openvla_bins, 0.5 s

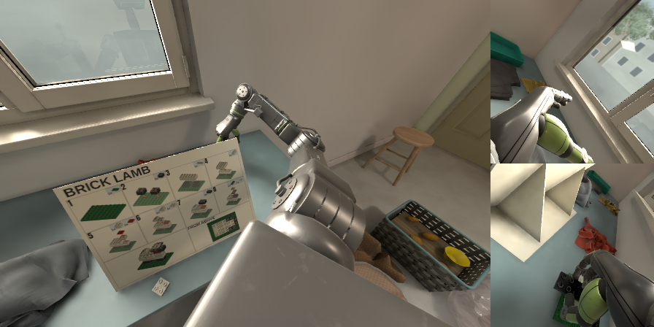R -68 -65 691, 3 74 68, -85 38 -37, 16, tips 17 25 107, 17 67 108, 6 45 63, -10 43 56, -22 42 50. L -525 142 132, -14 -60 79, 99 -8 11, 96, tips 15 12 123, 21 -106 124, 4 -106 125, -13 -107 122, -28 -104 102. Head -59 44. Camera 1281, 0 -72 -70

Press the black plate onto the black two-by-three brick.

103 99 161 124 129 120 2 128 128 128 128 128 128 128 128 128 128 128 128 128 128 128 128 128 128 128 128 128 255 128 128 128 128 128 128 128 128 128 128 128 128 128 128 128 128 128
